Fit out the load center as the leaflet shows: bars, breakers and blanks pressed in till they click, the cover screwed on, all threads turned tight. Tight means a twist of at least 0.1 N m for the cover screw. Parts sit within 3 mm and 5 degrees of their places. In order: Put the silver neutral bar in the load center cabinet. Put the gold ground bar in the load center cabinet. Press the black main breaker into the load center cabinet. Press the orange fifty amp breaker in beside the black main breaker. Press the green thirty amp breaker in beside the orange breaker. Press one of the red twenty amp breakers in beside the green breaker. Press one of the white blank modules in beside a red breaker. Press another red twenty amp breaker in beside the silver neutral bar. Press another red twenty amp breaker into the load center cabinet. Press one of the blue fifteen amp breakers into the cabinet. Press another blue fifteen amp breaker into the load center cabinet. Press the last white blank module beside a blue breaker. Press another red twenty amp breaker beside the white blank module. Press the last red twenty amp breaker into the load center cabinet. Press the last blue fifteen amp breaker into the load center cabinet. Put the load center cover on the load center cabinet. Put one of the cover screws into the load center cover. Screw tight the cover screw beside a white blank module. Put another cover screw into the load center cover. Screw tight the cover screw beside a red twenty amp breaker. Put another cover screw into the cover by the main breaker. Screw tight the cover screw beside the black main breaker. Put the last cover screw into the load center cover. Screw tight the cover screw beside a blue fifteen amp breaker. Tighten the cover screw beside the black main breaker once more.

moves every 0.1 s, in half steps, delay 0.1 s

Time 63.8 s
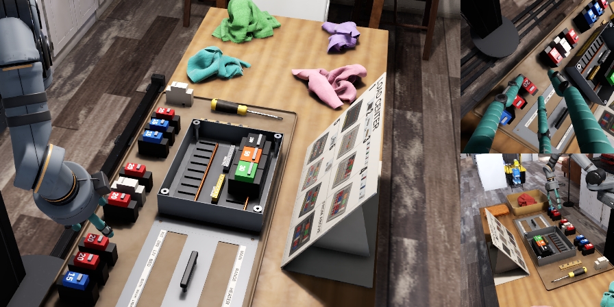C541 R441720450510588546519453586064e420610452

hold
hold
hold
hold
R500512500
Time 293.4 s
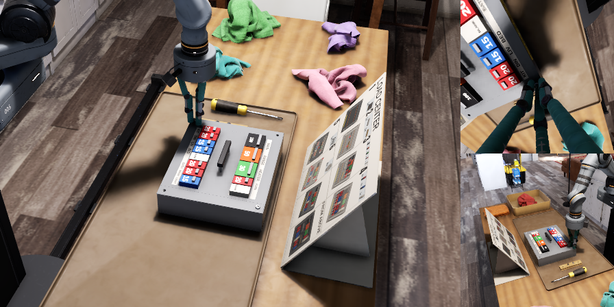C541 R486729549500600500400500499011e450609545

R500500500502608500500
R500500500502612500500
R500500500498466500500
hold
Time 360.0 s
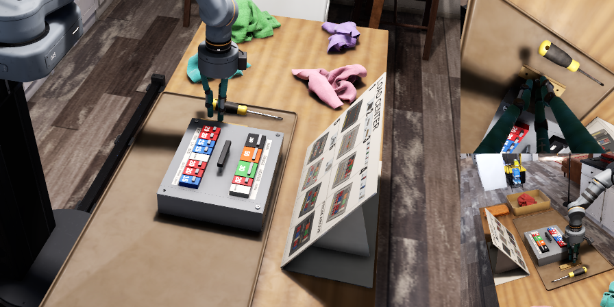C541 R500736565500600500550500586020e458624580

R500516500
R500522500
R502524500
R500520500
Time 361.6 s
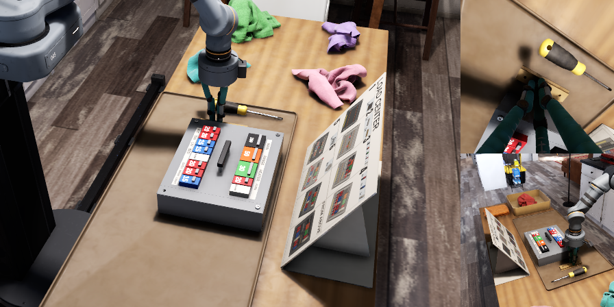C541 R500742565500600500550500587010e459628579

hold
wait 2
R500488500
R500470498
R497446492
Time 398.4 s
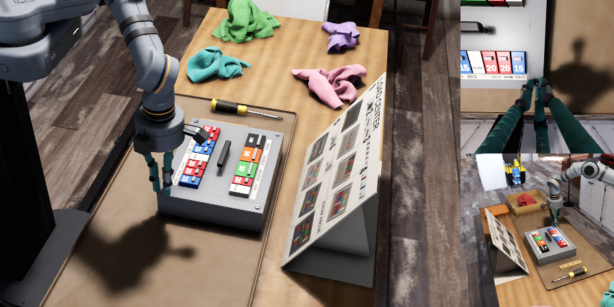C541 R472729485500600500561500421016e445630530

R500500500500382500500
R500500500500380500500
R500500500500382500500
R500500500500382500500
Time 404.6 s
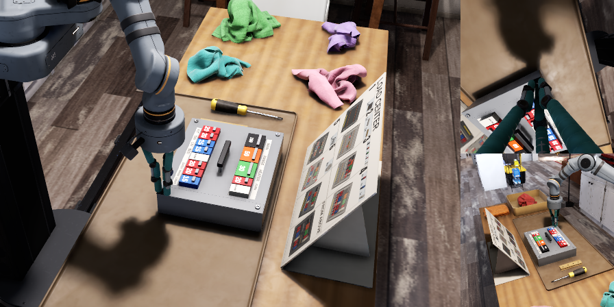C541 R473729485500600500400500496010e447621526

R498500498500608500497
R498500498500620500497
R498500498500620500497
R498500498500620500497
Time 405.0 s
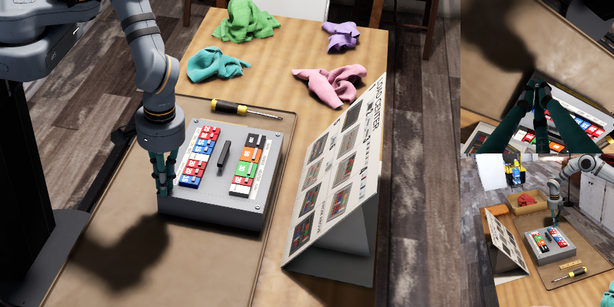C541 R473729485500600500419500559010e447622526

R498500498500618500497e497514507
R498500498500620500497
R498500498500622500497
R498500498500622500497
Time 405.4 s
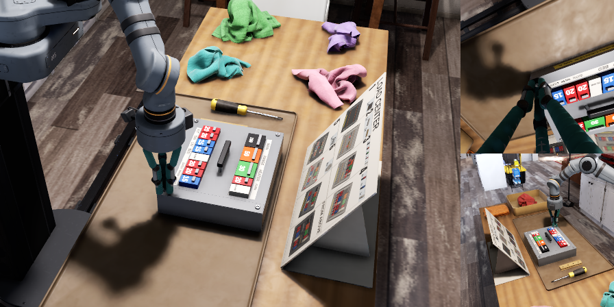C541 R473729485500600500496500600010e447624528

R498500498500622500500
R498500498500620500497e495512509
R498500498500620500497
R498500498500620500497
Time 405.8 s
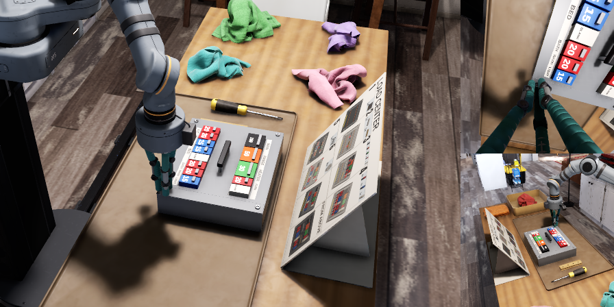C541 R473729485500600501583500556010e446627529

R498500498500620500500
R498500498498618500500
R498500498498620500500e498516510
R498500498500622500500
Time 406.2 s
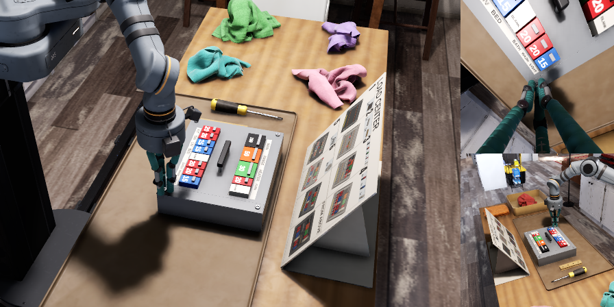C541 R473729485500600500598500482010e446628529

R498500498500620500500
R498500498500618500500
R498500498500618500500
R498500498500620500500
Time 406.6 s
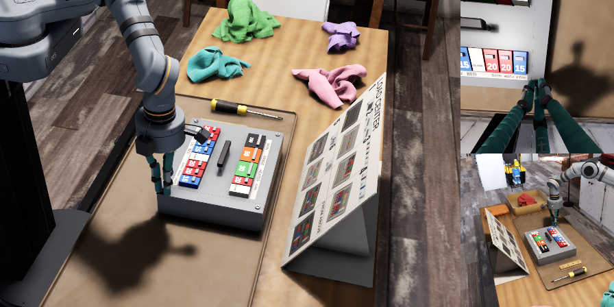C541 R473729485500600501547500412010e445630530

R498500498500620500500
R498500498500620502500
R498500500500620502500
R498500500498618500500e493522509
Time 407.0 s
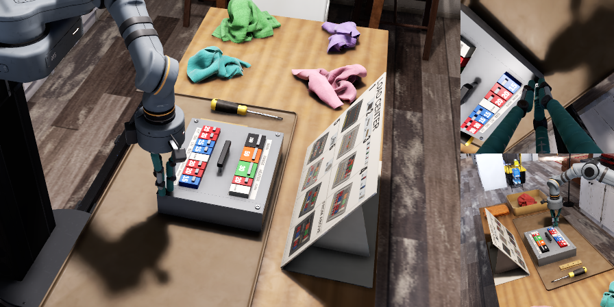C541 R473729485500600501450501414010e445632531

R498500498498592500500
R498500498500546500500
hold
hold
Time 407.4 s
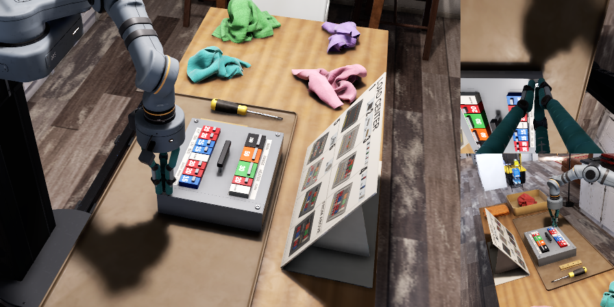C541 R473729485500600500413500451010e444635532

R498500498500450500510
R498500498500402500506
R498500500498384500500
R500500502498382500500
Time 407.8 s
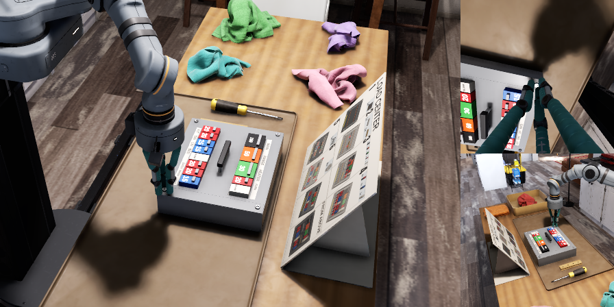C541 R472729485500600500443501418016e444633532

R498500500500382502500
R500500500502382502500e503492495
R502500500500384500500
R500500502500384500500
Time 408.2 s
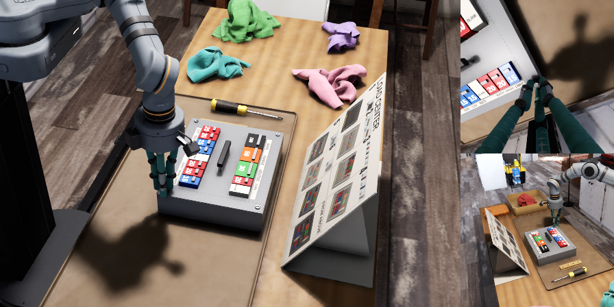C541 R472729485499600500517500401016e445631531

R500500502500384500500
R500500500502384500500e501492494
R502500500502384500500
R500500500500384500500
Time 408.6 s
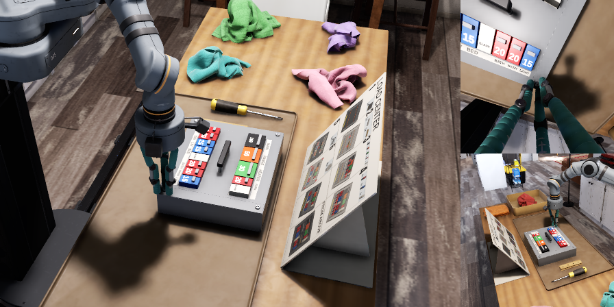C541 R472729485500600500591500459016e445628530

R500500500500384500500
R500500500500384500500e501492496
R500500500500384500500
R500500500500384500500
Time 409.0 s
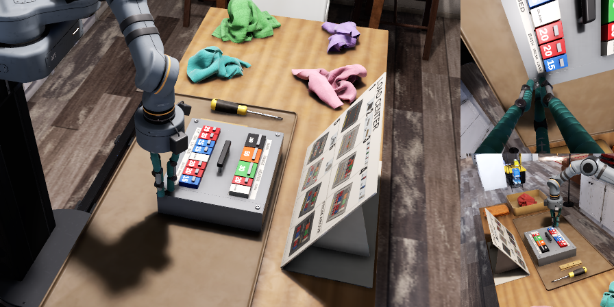C541 R473729485500600500590500544016e446626529

R500500500500386500500e501492496
R500500500500384500500
R498500500500384502500
R500500500500384502500
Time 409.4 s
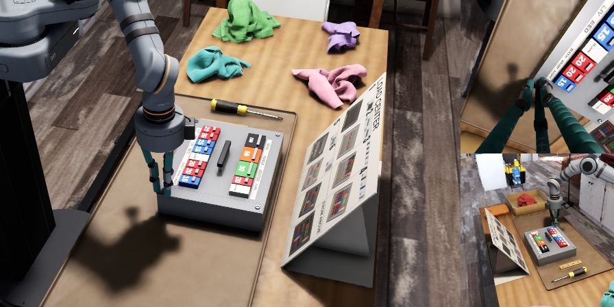C541 R472729485500600500524500597016e446624528

R502500500500382500500e503496493
R500500500500384500500
R498500500500384500500
R500500498500384500500
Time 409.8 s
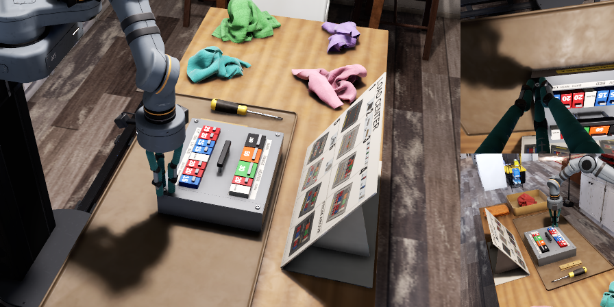C541 R472729485500600500450500587016e447623527

R500502500500382500500e501498496
R500502500500392500500
R498500502500432502500
R500500502500476502500
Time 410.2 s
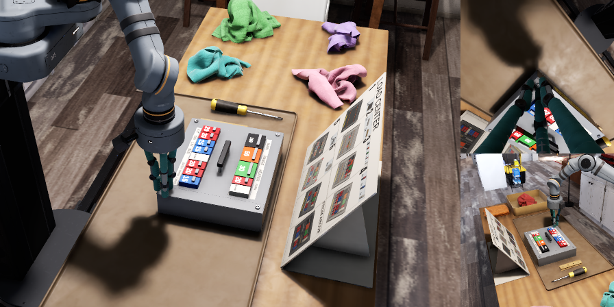C541 R472729485500600500402500520016e447621526

R500502500500496500500
hold
hold
R500500500500502500484
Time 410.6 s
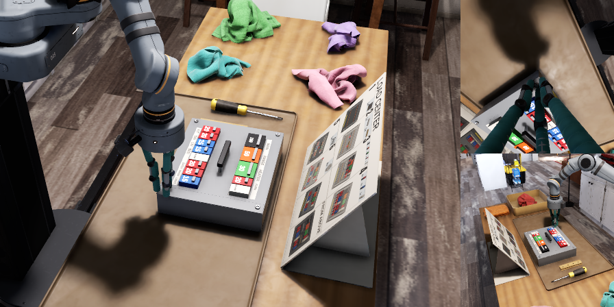C541 R472729485500600500400500509016e447621526

hold
hold
hold
hold
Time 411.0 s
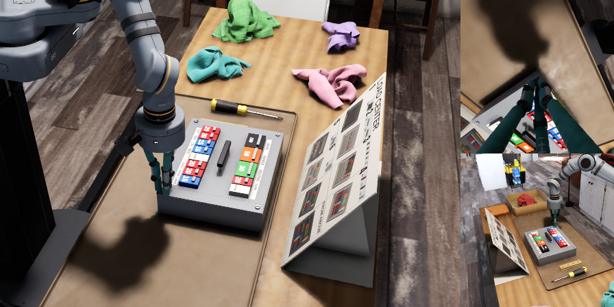C541 R473729485500600500400500509010e447621526

hold
R498500498500508500500
R498500498500548500500
R498500498500592500500
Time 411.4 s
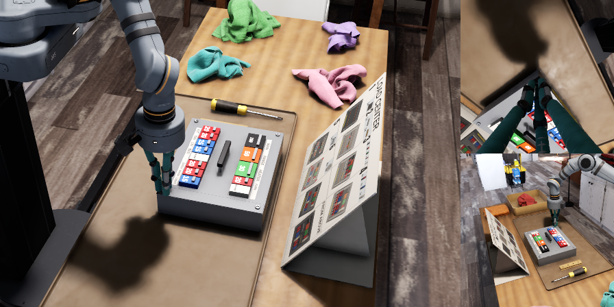C541 R473729485500600500401500516009e447621526

R498500498500612500500
R498500498500616500500
R498500498500618500500e496514511
R498500498500618500500
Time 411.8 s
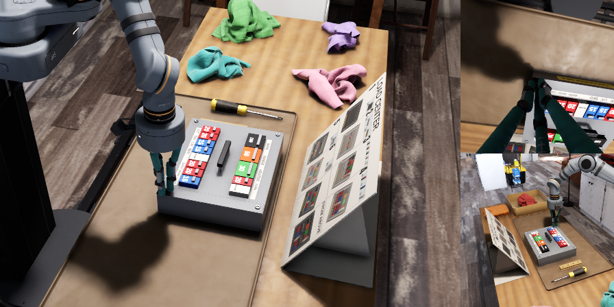C541 R473729485500600500454500589009e447623527

R498500498500616500500
R498500498500616500500
R498500498500616500500
R498500498500616500500
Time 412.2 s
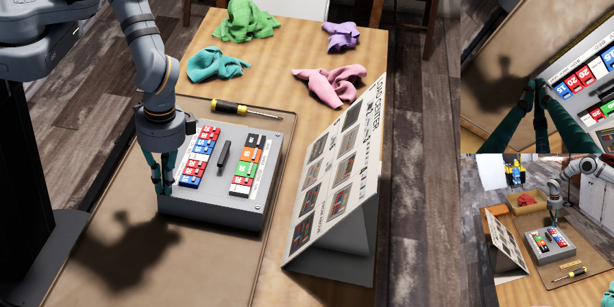C541 R473729485500600500529500596009e446625528

R498500498500618500500e495512509
R498500498500612500500
R498500498500584500500
R498500498500554500500
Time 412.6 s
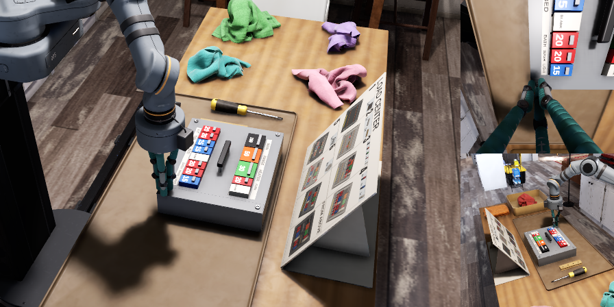C541 R473729485500600501592500539009e446627529

R498500498500542500500
R498500498498538500500
R498500498498538500500
R500500500500500500500
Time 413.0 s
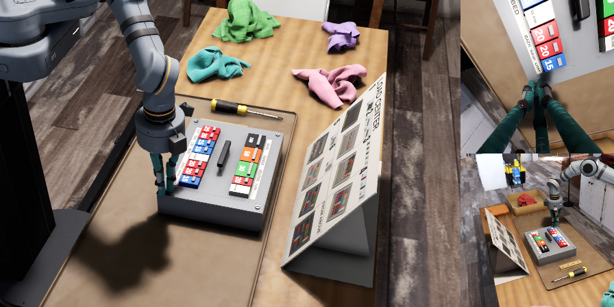C541 R473729485500600501599500513009e446627529

hold
hold
hold
hold
R500500500500508500500
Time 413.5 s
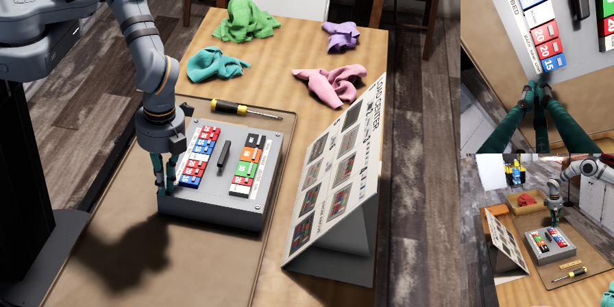C541 R473729485500600501599500517009e446627529

R500500500500548500500
R500500500500590500500
R500500500500612500500
R500500500500616500500
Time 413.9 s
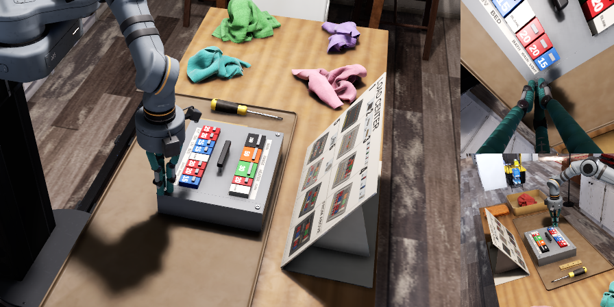C541 R473729485500600501598500482009e446628529

R498500500500616500500e497514507
R498500500500616500500
R498500500500616500500
R500500500500610500510
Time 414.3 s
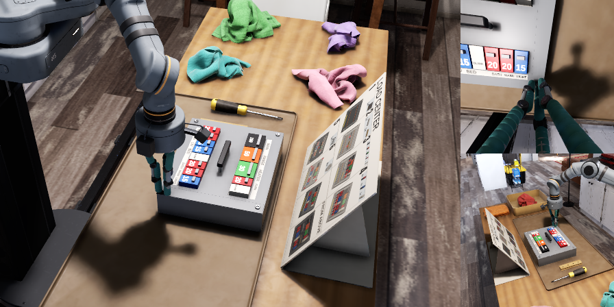C541 R473729485500600500540500408009e445630530

R500500500500570500500
hold
R500500500
hold
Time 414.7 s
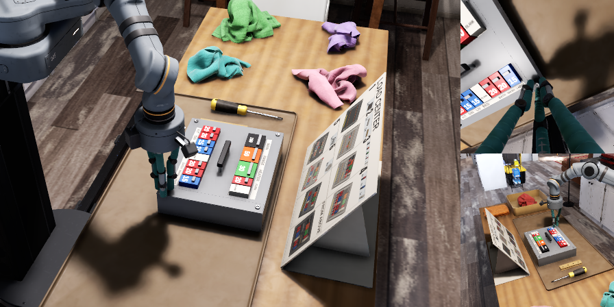C541 R473729485500600500499500400019e445631531

R500500500500500500500
hold
hold
hold
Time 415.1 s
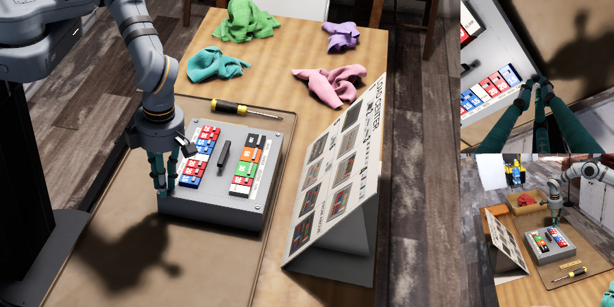C541 R473729485500600500499500400019e445631531

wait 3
R500500502500462500496
R500500502500428500500e502498502
R500502502500446500500
hold
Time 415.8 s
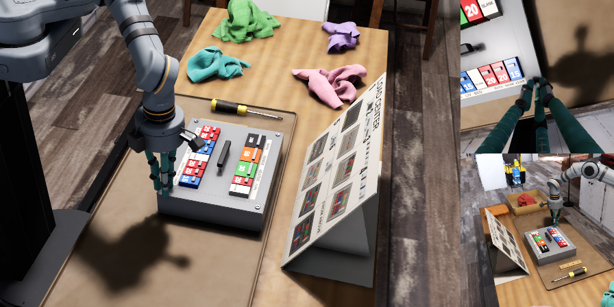C541 R473729485500600500533500406015e445630531

hold
hold
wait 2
R500500500500500500492
R500500500498500500484
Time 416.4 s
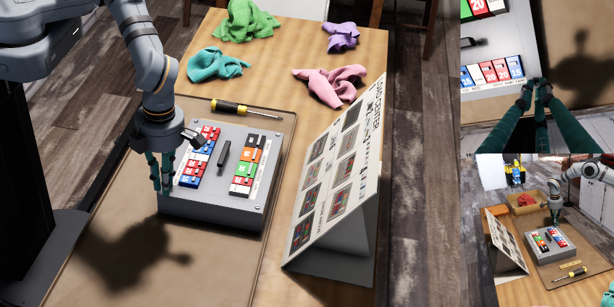C541 R473729486500600500533500406015e445630531

hold
R500500500500506500500
R500500500502544500500
R500500500500586500500
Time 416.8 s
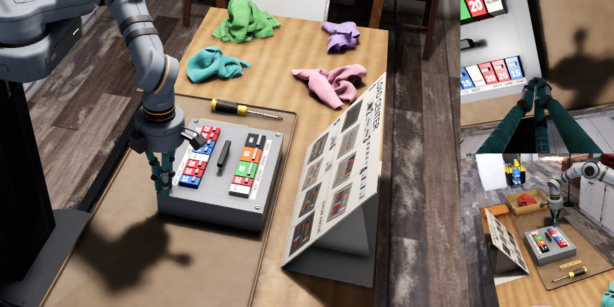C541 R473729485500600500528500404010e445630531

R500500500500606500500
R500500500500608500500
R498500500500608500500
R498500502500602500500e497514505
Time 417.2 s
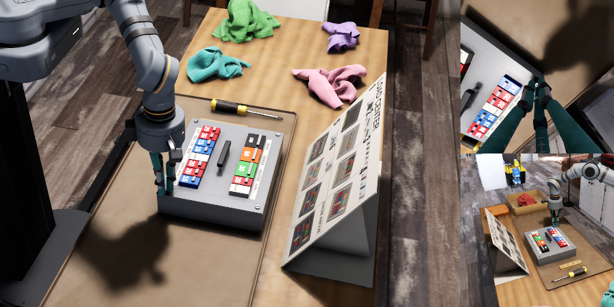C541 R473729485500600500453500412009e445632532

R498500502500564500500
hold
hold
R498500500502500500500
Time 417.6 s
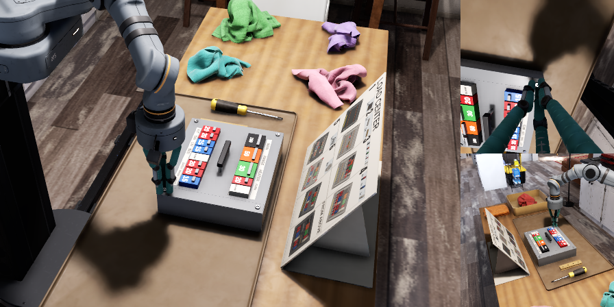C541 R473729485500600499423500436009e444633532

hold
hold
R498500502500500502511
hold
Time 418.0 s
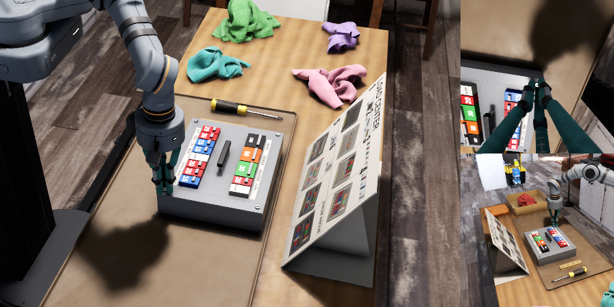C541 R473729485500600500423500437009e444634532

R498500500500498500500
R502502500
R502502500
hold
hold
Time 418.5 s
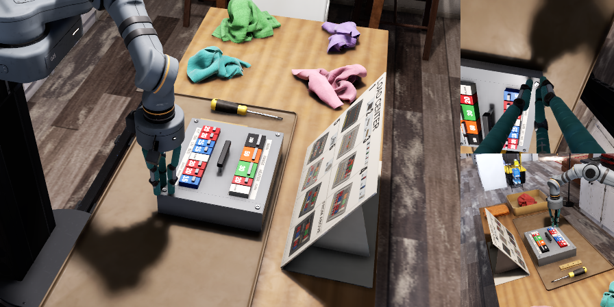C541 R472729486500600500423500436020e444633532

hold
R502500500498460500496
R502500500498420500500
R500500498500406500500
R498500498500404500500
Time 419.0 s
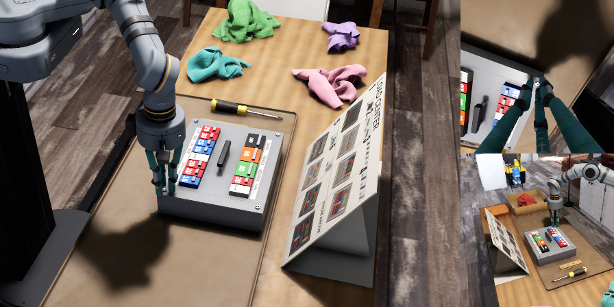C541 R473729486500600500445500417016e444632532

R500500498500402500500e497496496
R500500500500410500500
R500500502500444500500
hold
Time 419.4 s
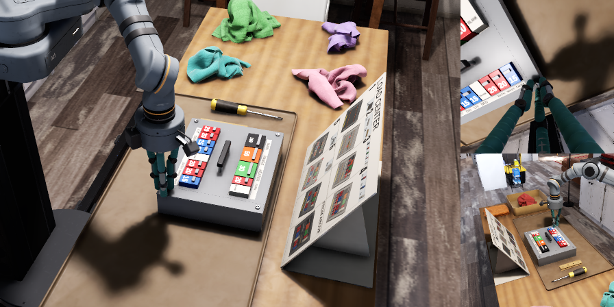C541 R473729485500600500512500401016e445631531

hold
hold
R502500500500500500484
R502502500
hold
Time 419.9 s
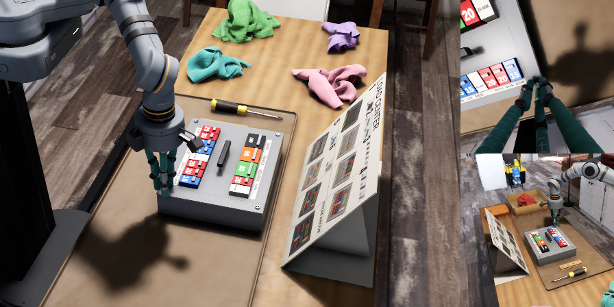C541 R473729485500600500521500402016e445631531

hold
hold
hold
hold
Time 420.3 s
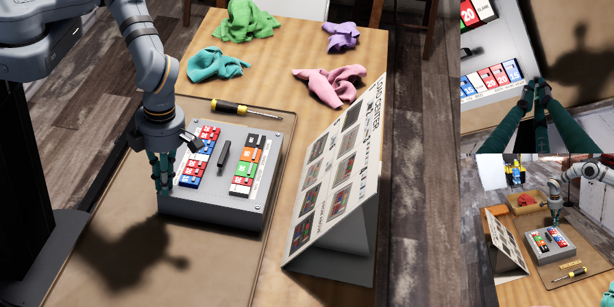C541 R473729485500600500521500402010e445631531

hold
hold
hold
R500500500500524500500
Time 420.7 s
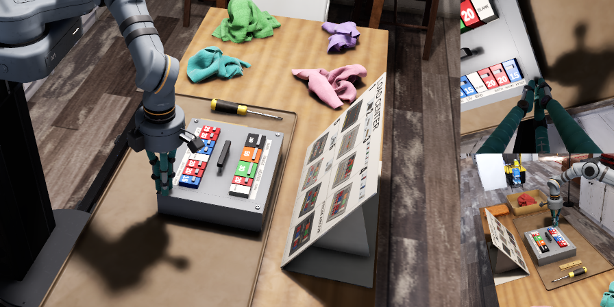C541 R473729485500600500521500402009e445631531

R500500500500568500500
R500500500500600500500
R500502500500610500500
R500502500500608498500
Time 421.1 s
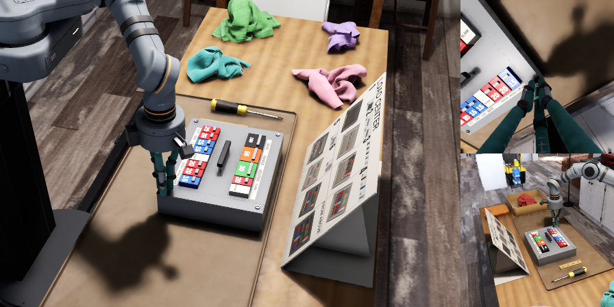C541 R473729485500600500469500405009e445632532

R500502500500610498500
R500502500500586500500e497514505
R500502500500542500500
R500502500500510500500
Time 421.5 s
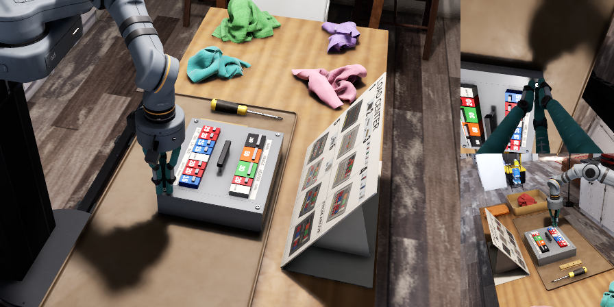C541 R473729485500600500418500443009e444634532

hold
hold
R500502500500500500511
hold
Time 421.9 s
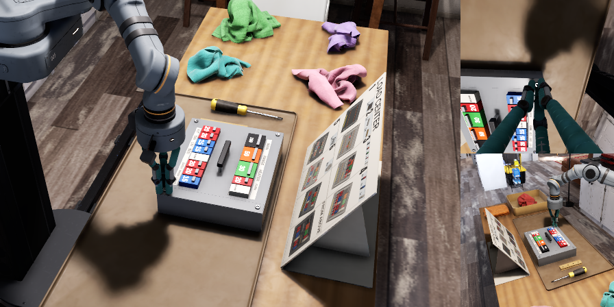C541 R473729485500600500415500447009e444634532

hold
R500502502
hold
hold
